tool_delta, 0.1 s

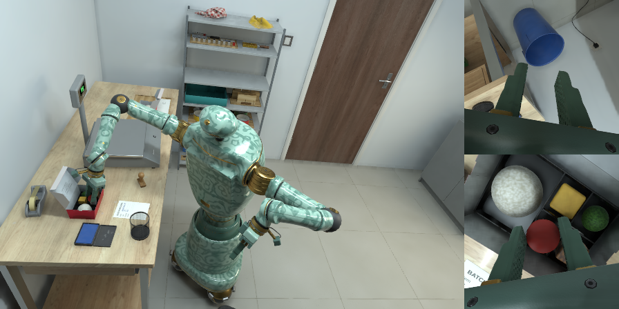R -492 1100 1004, -19 96 -22, -76 0 65, 36. L 151 924 647, -48 83 -28, -35 -47 -81, 31. Base. Camera 1157, 9 60 79, 99 -15 0

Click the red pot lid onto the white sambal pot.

R498500506500500500497 L500500500 B500500500
